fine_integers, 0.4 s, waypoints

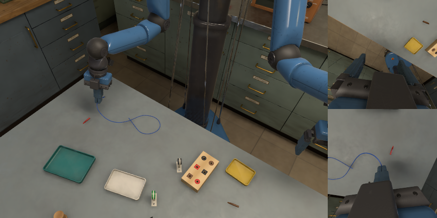R 403 -363 98, 23 -9 -97, 10 -99 12, 0. L 494 414 193, 0 0 -100, 0 -100 0, 94. Base. Camera 965 81 826, -62 -18 -77, -28 96 0
40298,-36265,9774,30096,1715,3459,44,49363,41447,19275,-31415,-1,12,9400,0,0,0

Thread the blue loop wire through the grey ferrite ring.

45168,-32802,17106,28785,-1752,9284,0,49362,41447,19269,-31416,0,4,9400,0,9,1
